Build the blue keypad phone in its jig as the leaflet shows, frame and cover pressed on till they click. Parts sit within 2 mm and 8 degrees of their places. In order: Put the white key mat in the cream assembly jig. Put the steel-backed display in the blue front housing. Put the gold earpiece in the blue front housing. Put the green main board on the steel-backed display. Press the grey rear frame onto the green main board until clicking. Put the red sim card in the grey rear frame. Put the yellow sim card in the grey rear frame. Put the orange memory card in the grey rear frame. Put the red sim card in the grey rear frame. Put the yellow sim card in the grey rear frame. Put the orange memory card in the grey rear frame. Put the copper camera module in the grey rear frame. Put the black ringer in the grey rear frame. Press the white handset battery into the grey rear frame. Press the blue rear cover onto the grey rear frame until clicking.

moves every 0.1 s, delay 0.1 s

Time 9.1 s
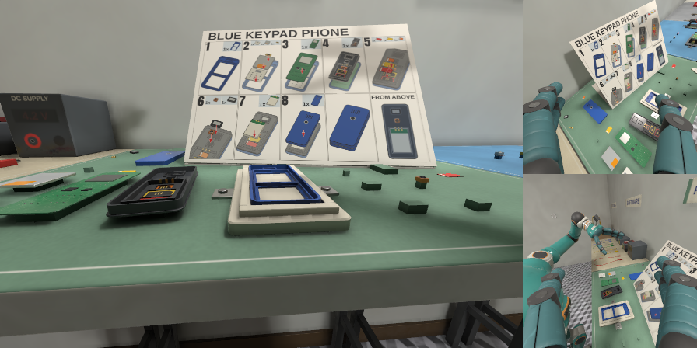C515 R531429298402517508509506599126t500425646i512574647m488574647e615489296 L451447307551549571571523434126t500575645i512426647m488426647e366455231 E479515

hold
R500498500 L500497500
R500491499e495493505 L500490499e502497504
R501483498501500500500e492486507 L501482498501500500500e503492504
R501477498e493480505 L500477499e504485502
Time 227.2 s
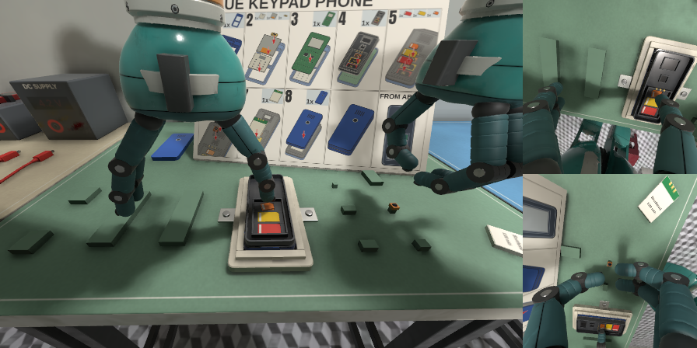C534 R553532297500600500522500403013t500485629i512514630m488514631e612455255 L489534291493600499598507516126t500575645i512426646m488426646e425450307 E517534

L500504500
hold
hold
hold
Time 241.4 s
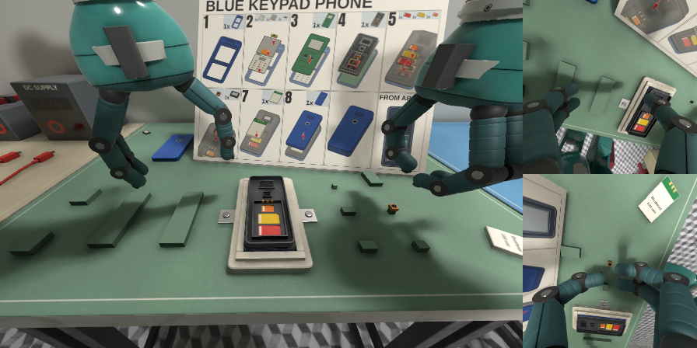C534 R553532296500600500522500403013t500485629i512514630m488514631e612456255 L480528302507599509594491534092t500558646i512449647m488449647e406447298 E517534

L476492507502458495500t500492500i500512490m500512489e477494483
L476493507501459495500t500492500i500513485m500513486e479494483
L476495508500459495500t500491496i500511489m500511490e479496483
R500501500 L476497507500458495500t500491492i500510493m500510494e482498484
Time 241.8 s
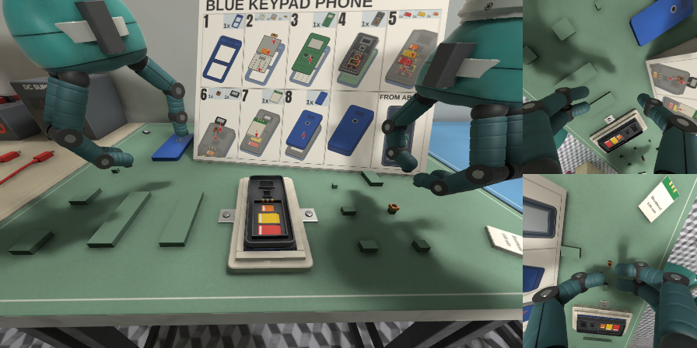C534 R553532296500600500522500403013t500485629i512514630m488514631e612456255 L468524306505598517547483586063t500548646i512467634m488467634e396444291 E517534

R500506500 L475498507500458495500t500490489i500510498m500509498e482498483
R500511500 L475499508500459495500t500488487i500506499m500506499e483498483
R500514500 L475501508499458494500t500489491i500505500m500505500e485498483
R500513500 L475503508499458494500t500492495i500504500m500505500
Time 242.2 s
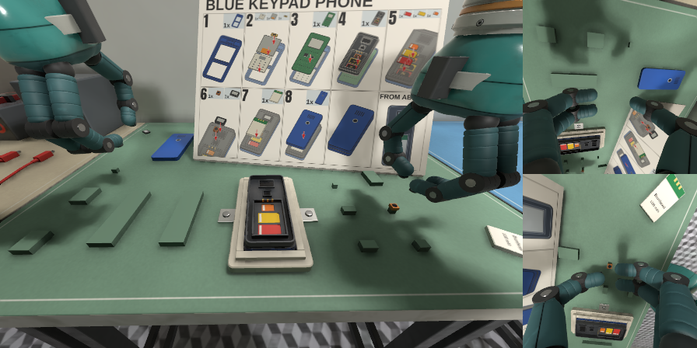C534 R553535296500600500522500403013t500485629i512514630m488514631e612457256 L457524309503598519485482597039t500533632i512477630m488477631e388443283 E517534

R500507500 L476504508500459494500t500494499
L476505508500459494500t500495500
L478505507500462495500i500499500m500500499
L481505506501467495500t500493498i500503499m500503499
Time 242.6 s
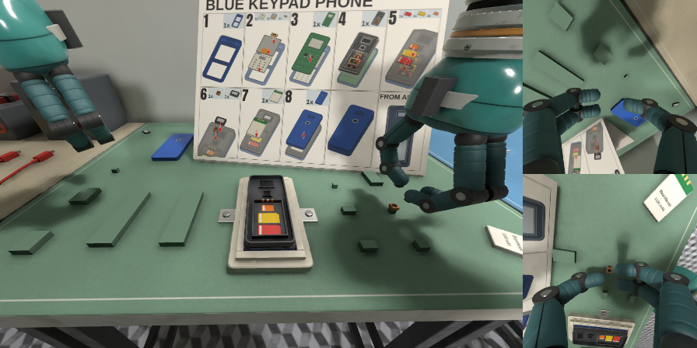C534 R553538296500600500522500403013t500485629i512514630m488514631e612459256 L446525313500598519429487570027t500525630i512480630m488481631e382443276 E517534

L486505505501475496500t500497500i500501500m500500501
L490503503501483497500t500496498i500504499m500503499
L495502502500491499500t500491496i500508497m500507497
Lt500499501i500499501m500499500
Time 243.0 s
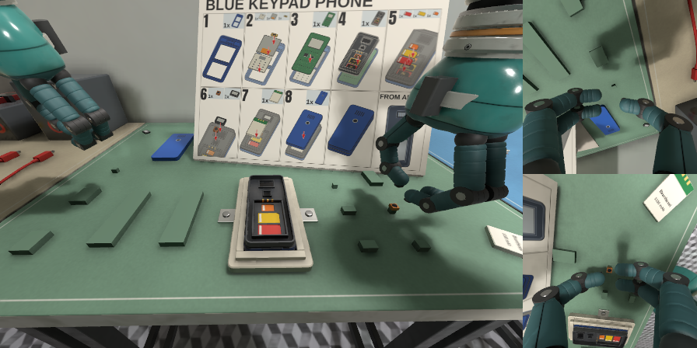C534 R553538296500600500522500403013t500485629i512514630m488514631e612459256 L441527314499598520410491542020t500520628i512483630m488483630e379444272 E517534

L500500500500500500500
hold
hold
Li500499500
hold
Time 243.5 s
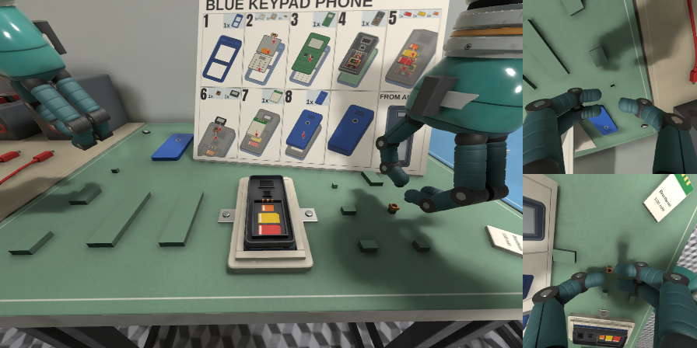C534 R553538296500600500522500403013t500485629i512514630m488514631e612459256 L440527315499598520409491541021t500519630i512482631m488482630e379444272 E517534

hold
R500507500500501500500
R500514500500502500500
R500516500500503500500
R500513500
R500508500
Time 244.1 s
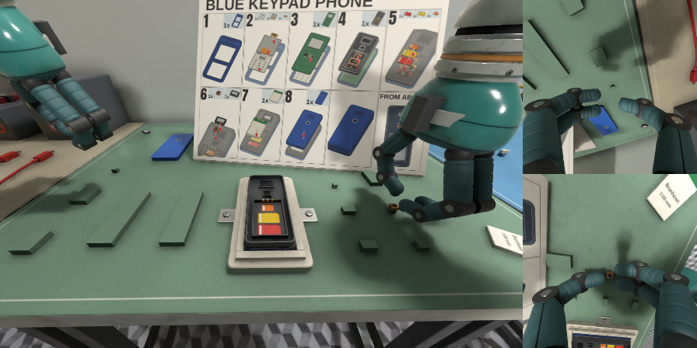C534 R553542296500600500520500402013t500485629i512514630m488514631e612462256 L440527315499598519409491541022t500520630i512481631m488481630e379444272 E517534

hold
hold
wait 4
Rt500505500i500495500m500495500
hold
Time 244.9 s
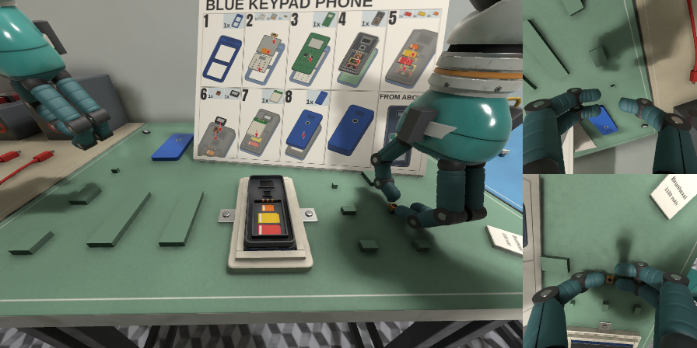C534 R553544296500600500519500402012t500485629i512514630m488514631e611463257 L440527315499598520409491541022t500520630i512481631m488481630e379444272 E517534

Rm500495500
Rt500503500i500495500m500495500
Rt500503500i500495500m500495500
Rt500499500m500500499
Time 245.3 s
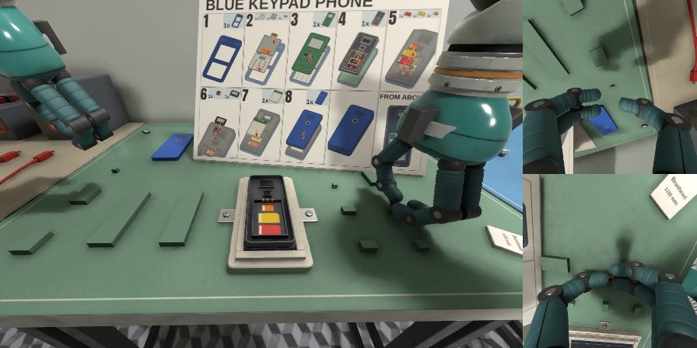C534 R553544296500600500519500402003t500489630i512508630m488510632e611463257 L440527315499598520409491541022t500520630i512481631m488481630e379444272 E517534

Rt500501499i500501500m500498498
Rt500503497i500500499m500496497
hold
Ri500499499
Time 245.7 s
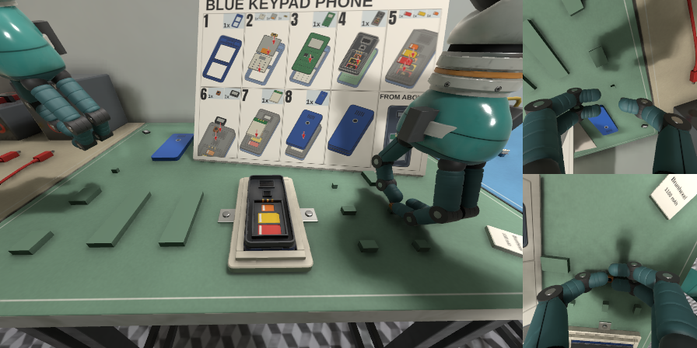C534 R553544296500600500519500402002t500489630i512507630m488509631e611463257 L440527315499598519409491541022t500520630i512481631m488481630e379444272 E517534

hold
hold
R500493500
R500487500500499500500
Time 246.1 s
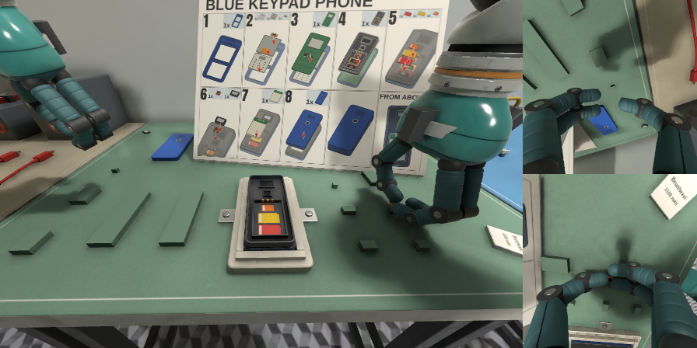C534 R553544296500600500519500402001t500489629i512506629m488509631e611463257 L440527315499598520409491541022t500520630i512481631m488481630e379444272 E517534

R497483500503494500500
R493482500507488500500
R483481501512478500500
R474482501515470499500e495486503
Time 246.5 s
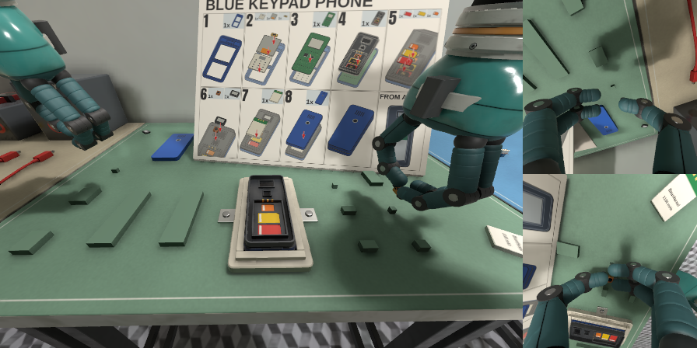C534 R551538297500600505528505404001t500489629i512506629m488509631e612459256 L440527315499598520409491541022t500520630i512481631m488481630e379444272 E517534

R467482502515465497500
R462484503513462496500
R459490504508461495500
R457495505503460493500
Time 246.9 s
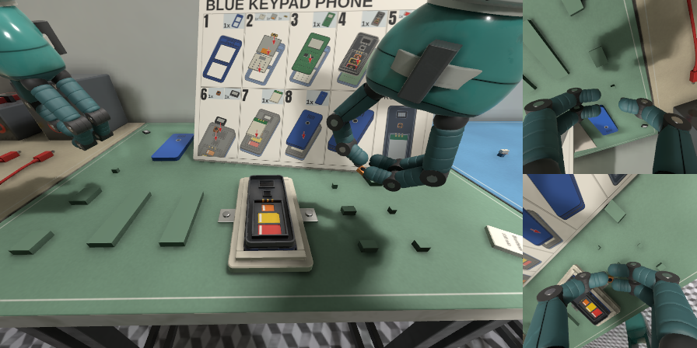C534 R535529298494596526577521440001t500489629i512506629m488509631e608454259 L440527315499598520409491541022t500520630i512481631m488481630e379444272 E517534

R457503506497460492500e461496524
R459509506492462491500
R463511506488465490500
R469512505487469491500
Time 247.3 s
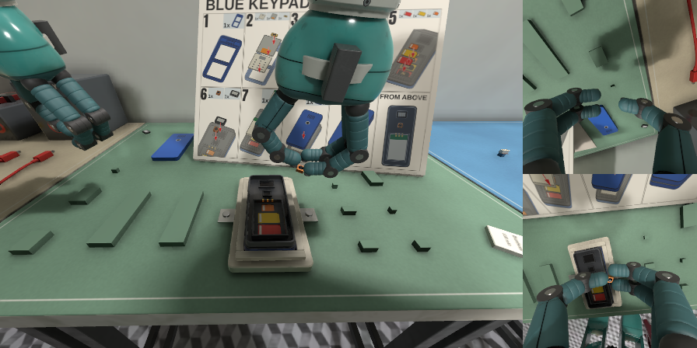C534 R517531300494599515599507492001t500489629i512506629m488509631e591453269 L440527315499598519409491541022t500520630i512481631m488481630e379444272 E517534

R478514503490477494500
R489514501494486497500
R496509501497493499500
hold
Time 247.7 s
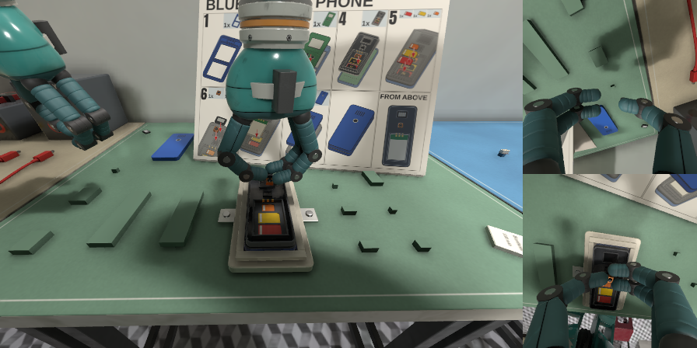C534 R509537301500600500598500522001t500489629i512506629m488509631e576458275 L441527314499598519409491541022t500520630i512481631m488481630e379444272 E517534

hold
hold
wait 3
R500507500500501500500
R499513500500503500500
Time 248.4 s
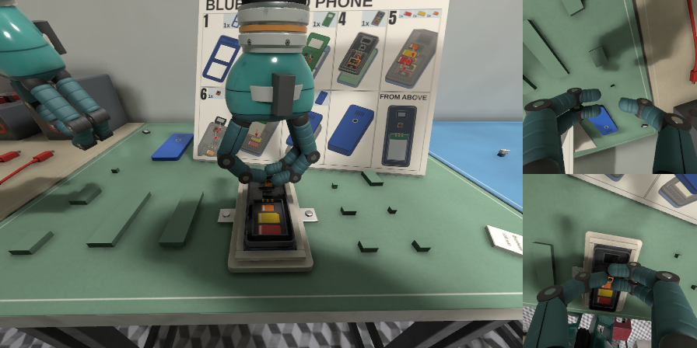C534 R508537302500600500598500522001t500489629i512506629m488509631e575458275 L440527315499598520409491541022t500520630i512481631m488481630e379444272 E517534

R499510500
hold
hold
hold
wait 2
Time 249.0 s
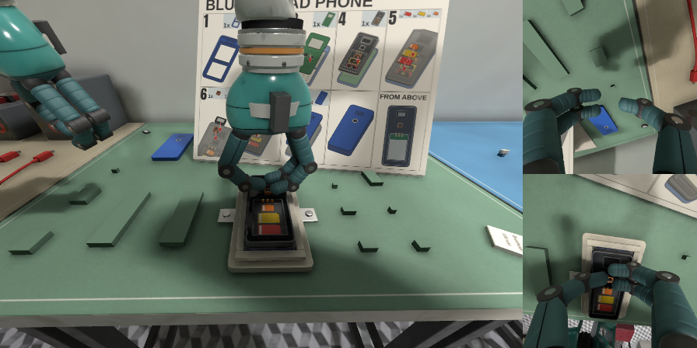C534 R508541301500600500598500520001t500489629i512506629m488509631e575461275 L440527315499598520409491541022t500520630i512481631m488481630e379444272 E517534

hold
hold
R500500500500499500500
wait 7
R499500501
hold
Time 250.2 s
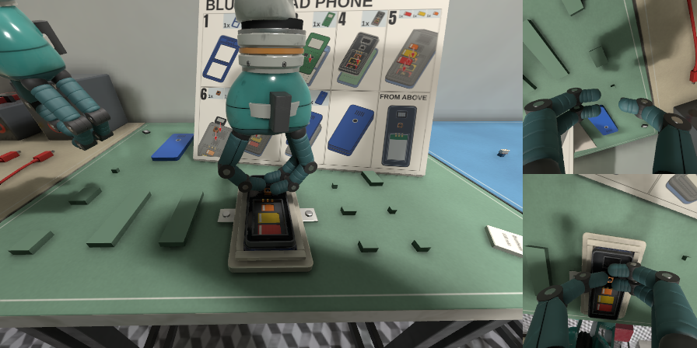C534 R508541302500600500598500521001t500489629i512506629m488509631e575461275 L440527315499598520409491541022t500520630i512481631m488481630e379444272 E517534

R499500500
hold
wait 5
R500500500500499500500
R501500500500498500500
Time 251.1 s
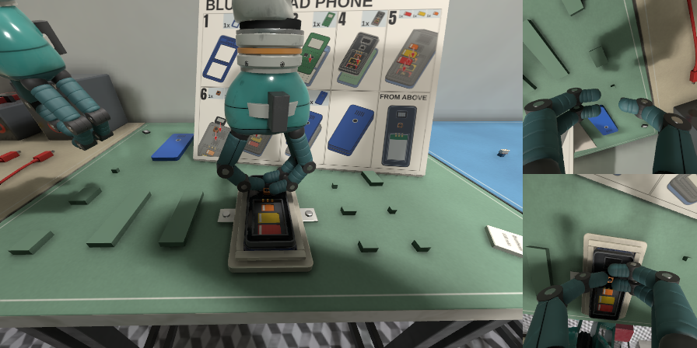C534 R508541302500600500598500521001t500489629i512506629m488509631e574461275 L440527315499598520409491541022t500520630i512481631m488481630e379444272 E517534

hold
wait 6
Rt500502499m500498499
Rt500499500m500499500
Rt500498500i500502500m500502500
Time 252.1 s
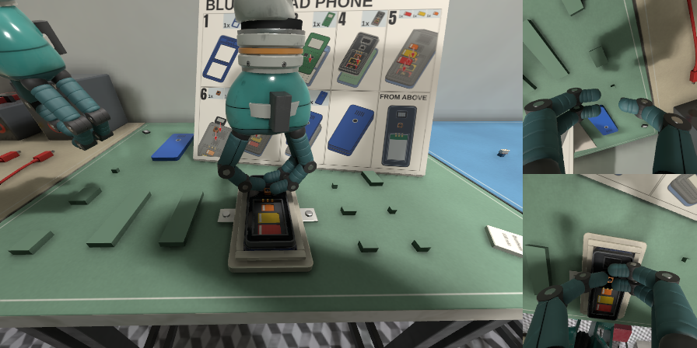C534 R508541302500600500597500522001t500489629i512506629m488509631e575461275 L440527315499598520409491541022t500520630i512481631m488481630e379444272 E517534

Rt500497500i500503500m500503500
Rt500496500i500507501m500505500
hold
hold
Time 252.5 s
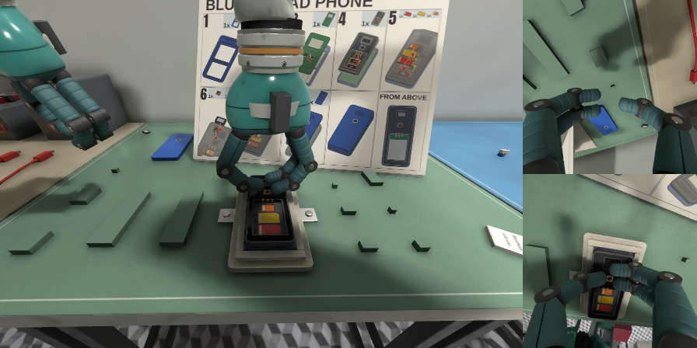C534 R508541302500600500597500522005t500487629i512508629m488511631e575461275 L440527315499598520409491541022t500520630i512481631m488481630e379444272 E517534

Rm500502500
hold
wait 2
R501492499502503501500t500492500i500509500m500510500 L498497511501500500500
R504484499505507502500t500488501i500513500m500516499 L496495524503500500500
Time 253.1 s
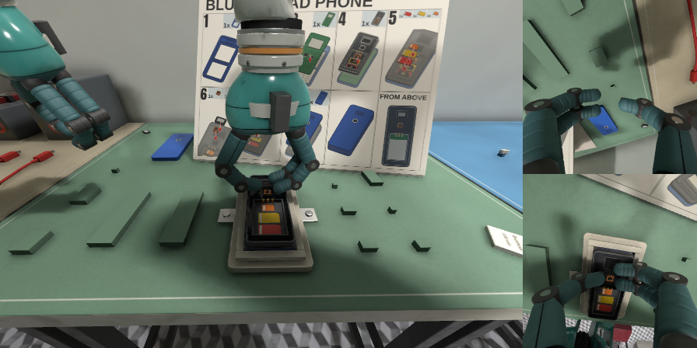C534 R508541302500600500597500522012t500485629i512513630m488514631e575461275 L440527315499598520409491541022t500520630i512481631m488481630e379444272 E517534

R513481498509516504500m500511499 L494495537506500501500
R522483496513524507500m500505500 L492497546509500501500
R529483496514530510500 L492500550509500501500e509502513
R533482495512534512500t500499499m500499500 L492505551507500501500e512503517
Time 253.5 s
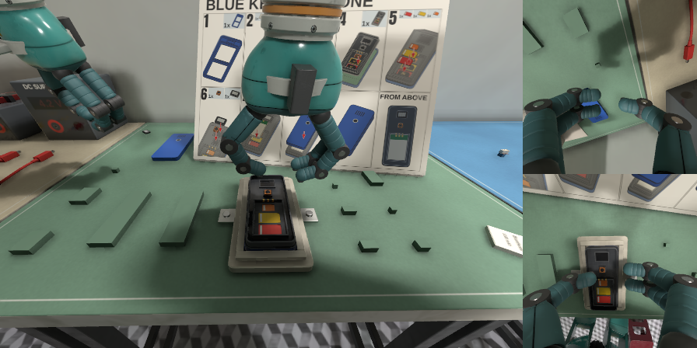C534 R512534301496599511600504505035t500474630i512524630m488527630e585454272 L438525327498597526409487540022t500520630i512481631m488481630e380445275 E517534

R535482495508536512500m500499500 L491510552
R535483495504537511500 L491516550498500500500
R536483496500536510500 L492517546491500499500
R537487496498535509500 L493520539486500499500
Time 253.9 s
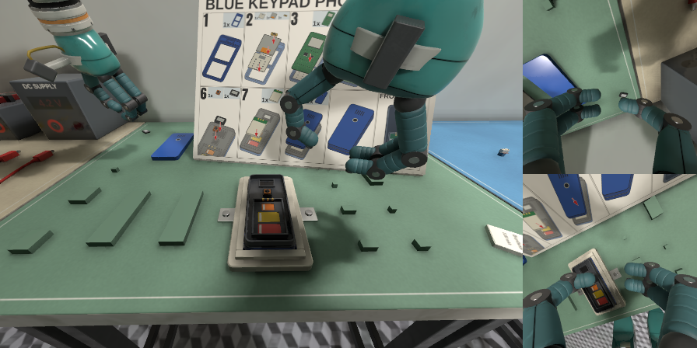C534 R528525299491594532584525451037t500473629i512526630m488526630e604451262 L433529353497595531410484540022t500520630i512481631m488481630e387448284 E517534

R539491496497536509500e526495476 L494518533484500499500
R540495496497537509500e525496475 L495515527484500499500
R540499496498537508500e523500475 L497510520488500499500
R541503495498538508500e521503475 L498507513491500499500
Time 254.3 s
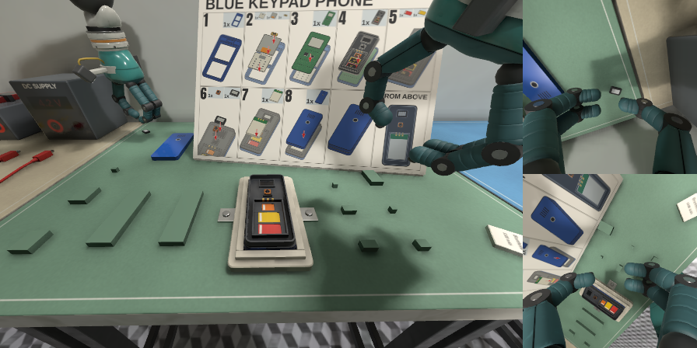C534 R545520297495594533541532415037t500472629i512526630m488526630e616449251 L431537367499600508409496542022t500520630i512481631m488481630e402457298 E517534

R540507496498537508500e519504476 L498504506
R539511496498537508500e517506477
R536511496499535508500e516506478
R533510496501532507500e515506478
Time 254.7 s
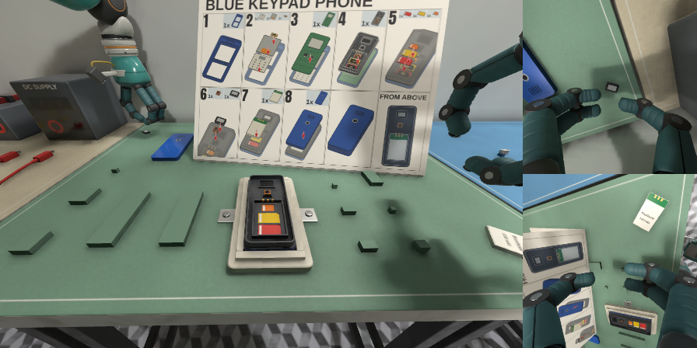C534 R563523295502595531484531406037t500472629i512526630m488526630e625452240 L430539370500600500409500542022t500520630i512481631m488481630e409461302 E517534

R527509497502525506500e511505482
R519504499503517504500
R510504498501510502500
hold
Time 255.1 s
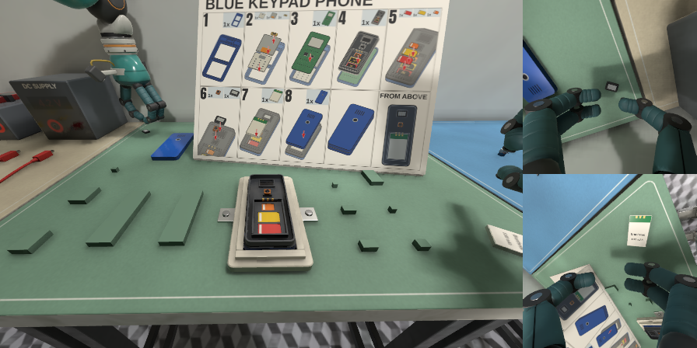C534 R575527294505595532447530421037t500472629i512526630m488526630e630453232 L430539370500600500409500542022t500520630i512481631m488481630e408461302 E517534

R500500500500500500500
hold
hold
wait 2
L499507499500499500500
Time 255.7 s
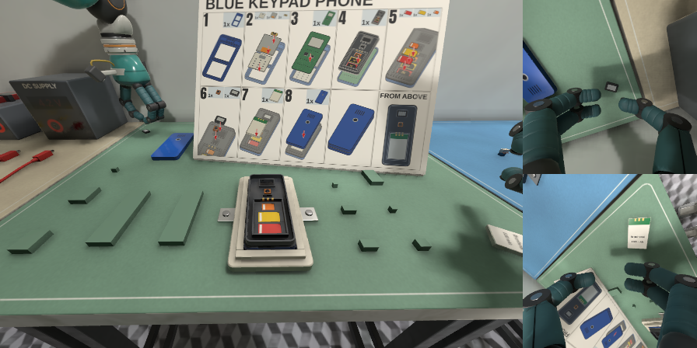C534 R576527294506594532445530422037t500472629i512526630m488526630e630453231 L430539370500600500409500542022t500520630i512481631m488481630e408461302 E517534

L498514498
L498515498
L499513499
L500508500
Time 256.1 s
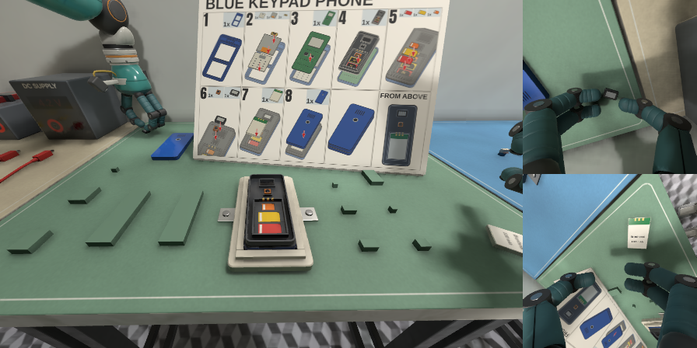C534 R576527294506594532445530422037t500472629i512526630m488526630e630453231 L429544370500600500409500541022t500520630i512481631m488481630e408463302 E517534

hold
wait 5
Lt500495500i500505500m500505500
hold
Lt500495500i500505500m500505500
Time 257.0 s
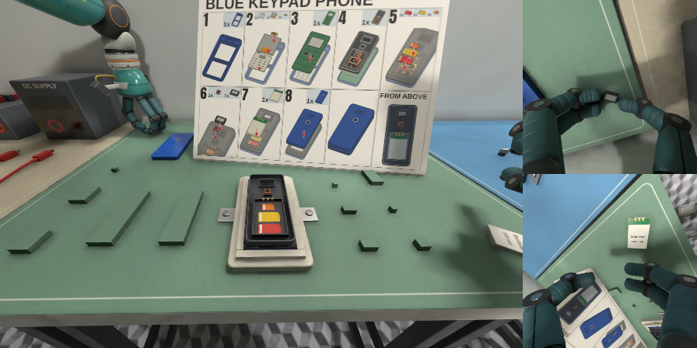C534 R576527294506594532445530422037t500472629i512526630m488526630e630453231 L429545370500600500409500542020t500519630i512482631m488482630e408464302 E517534

Lt500501500i500501500m500500501
Lt500500498i500502498m500500499
Lt500498498i500503498m500501499
Lt500497498i500503499m500503499
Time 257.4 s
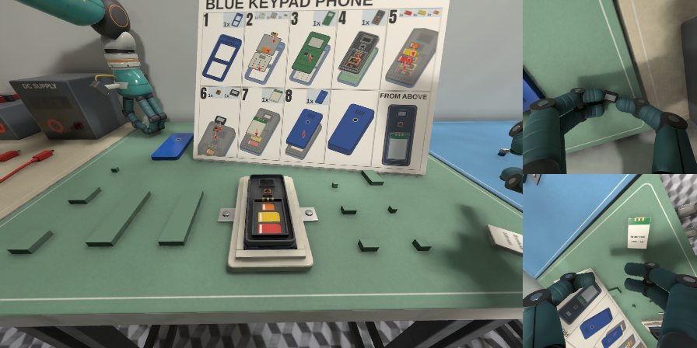C534 R576527294506594532445530422037t500472629i512526630m488526630e630453231 L429545370500600500409500542014t500516630i512485631m488486631e408464302 E517534

hold
hold
L500493500t500497499i500504499
L500487500
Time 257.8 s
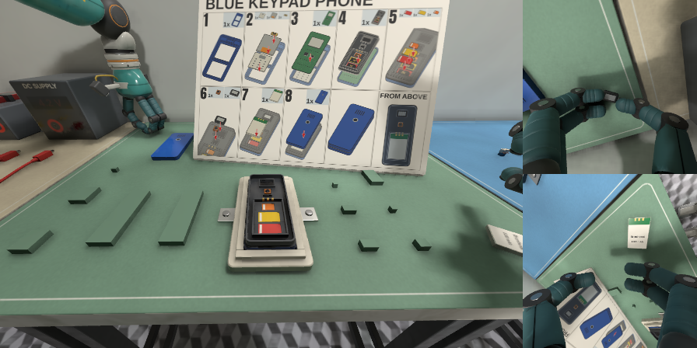C534 R576527294506594532445530422037t500472629i512526630m488526630e630453231 L429545370500600500409500542013t500516629i512485631m488488630e408464302 E517534

L501482498503504501500
L504482493508508501500
L508486485512513502500
L512491478514518504500
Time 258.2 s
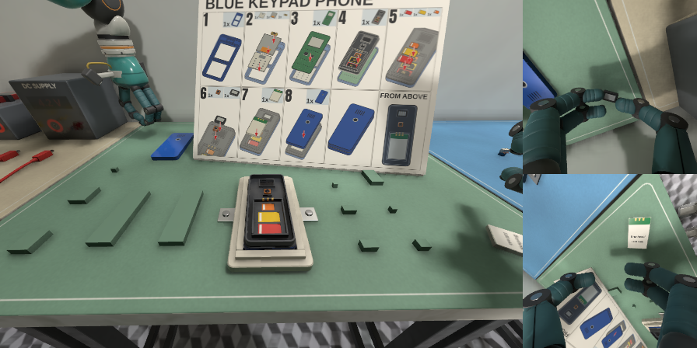C534 R576527294506594532445530422037t500472629i512526630m488526630e630453231 L430539368499600506412496547012t500516629i512485631m488488630e403459299 E517534

L516493472515521504500
L524492462515528505500
L530492453512535508500t500497499i500505498e482485481
L535493450506539510500e492489490
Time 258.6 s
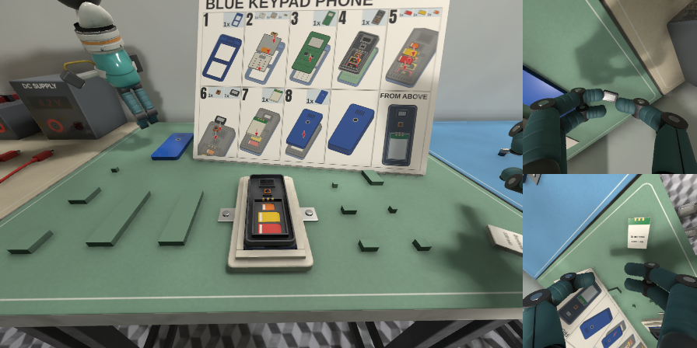C534 R576527294506594532445530422037t500472629i512526630m488526630e630453231 L438535357498596529433477571012t500516629i512485631m488488630e392451289 E517534

L538493451501540510500e499492497
L540496454498540510500e507495505
L543496457499540510500e513496511
L547499460499540509500e520499517
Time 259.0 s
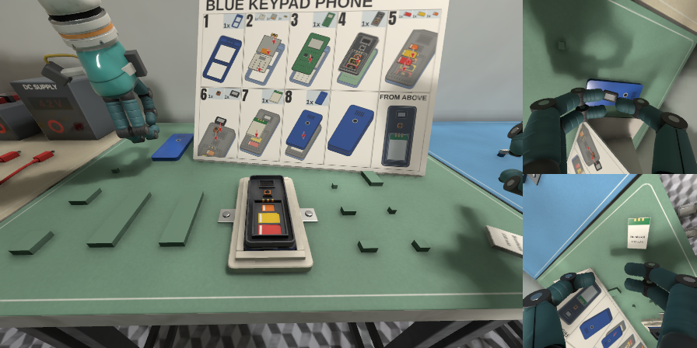C534 R576527294506594532445530422037t500472629i512526630m488526630e630453231 L455532335503594534488467594012t500516630i512485631m488488630e391448288 E517534

L550501464499540508500e528501522
L552501469500539507500e534501524
L553503470500540507500e540502525
L553502473496539508500e547500524
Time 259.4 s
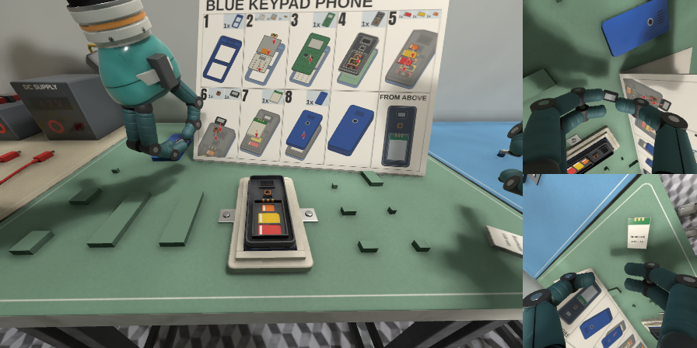C534 R576528294506594532445530422037t500472629i512526630m488526630e630454231 L477532319510595529548470582012t500516630i512485631m488488630e403448297 E517534

L551504475492538510500e554500523
L547503478488534511500e557500519
L539504482486529512500
L527506488489521509500
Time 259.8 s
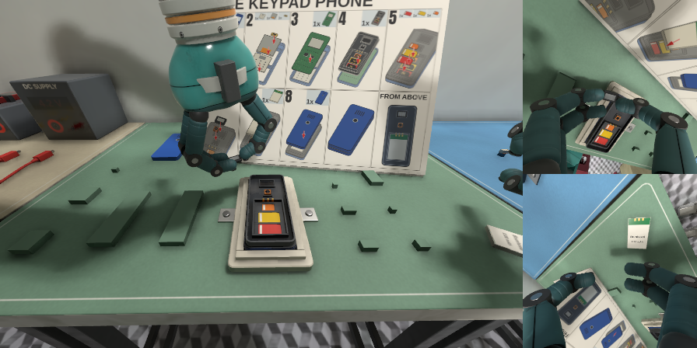C534 R576527294506594532445530422037t500472629i512526630m488526630e630454231 L497533309510598516586483549012t500516630i512485631m488488630e426448307 E517534

L515510492493512505500
L505507497496505502500
hold
hold
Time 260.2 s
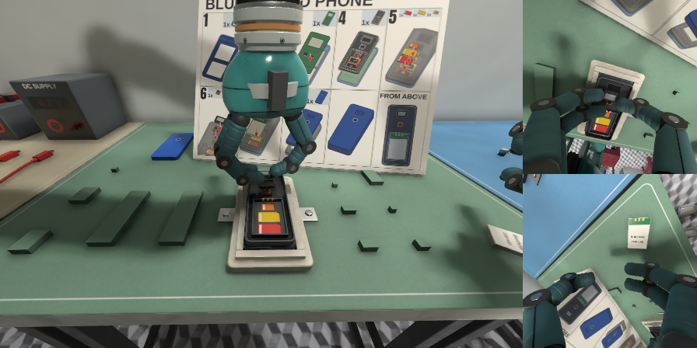C534 R576527294506594532445530422037t500472629i512526630m488526630e630453231 L507536304500600500597500525012t500516630i512485631m488488630e438450309 E517534

L500501500
hold
L500500500
hold
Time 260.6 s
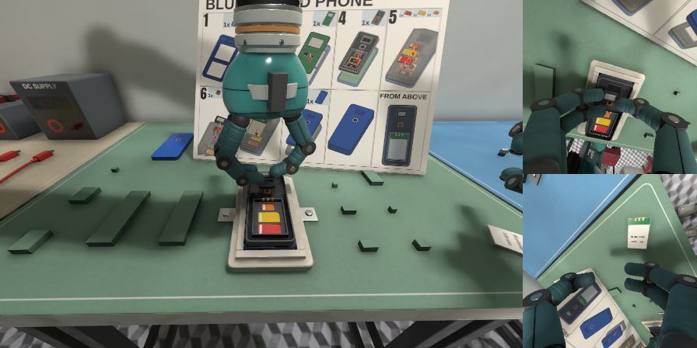C534 R576527294506594532445530422037t500472629i512526630m488526630e630453231 L507537304500600499597500525012t500516630i512485631m488488630e438451309 E517534

Li500506497m500501500
hold
hold
L502506502500501500500
L505511504
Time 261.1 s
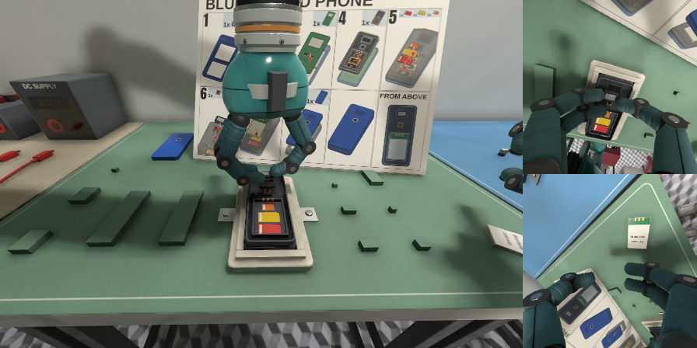C534 R576527294506594532445530422037t500472629i512526630m488526630e630453231 L507537304500600500597500525012t500516630i512485631m488489630e438451309 E517534

L504508502
hold
L500500500
hold
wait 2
